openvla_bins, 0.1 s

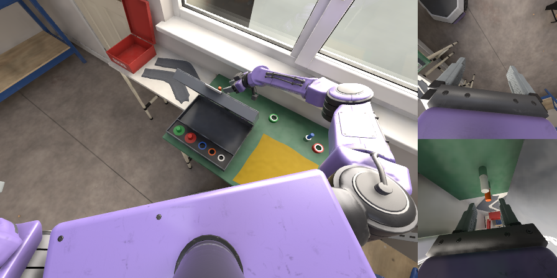R 108 -280 849, -56 -6 83, -57 75 -33, 50. L -588 131 396, 0 41 91, -98 18 -8, 94. Base. Head -11 66. Camera 762, 0 -41 -91

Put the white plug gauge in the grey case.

127 130 134 128 128 128 136 128 128 128 128 128 128 255 128 128 128 128 128
